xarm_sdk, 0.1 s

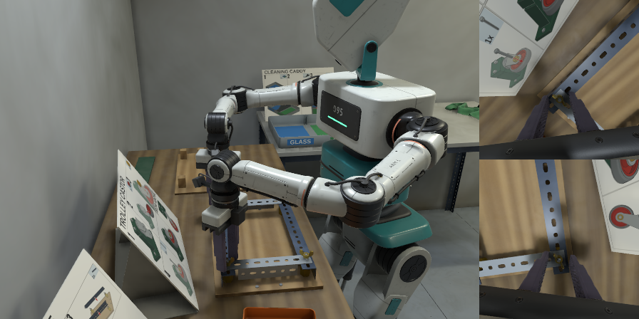R 472 -121 73, 0 0 -100, 86 -51 0, 44. L 545 171 74, 0 0 -100, -78 -62 0, 43. Base. Camera 797 987 728, -30 -86 -41, -94 34 -2
right.set_servo_cartesian([472.0, -121.1, 73.0, 179.9, 0.1, 59.4])
right.set_gripper_position(289)
left.set_servo_cartesian([544.9, 170.7, 74.3, 179.8, -0.1, -51.3])
left.set_gripper_position(283)
base.move(0.0, 0.0, 0.0)

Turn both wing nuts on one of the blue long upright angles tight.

right.set_servo_cartesian([472.1, -121.3, 74.1, 179.9, 0.1, 88.9])
left.set_servo_cartesian([544.4, 169.8, 74.3, 179.8, -0.1, -21.3])
